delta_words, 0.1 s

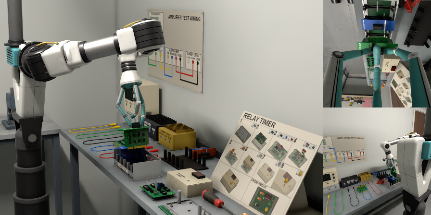R -98 478 1999, 14 93 -34, 99 -16 -2, 39, tips 0 -24 201, 19 13 201, 27 -16 165. Base. Camera 676, 0 21 98, 100 0 0

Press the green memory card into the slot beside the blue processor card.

R left 1 down 5 away 3 close 15t500503499i497496499m500500500 B500500500
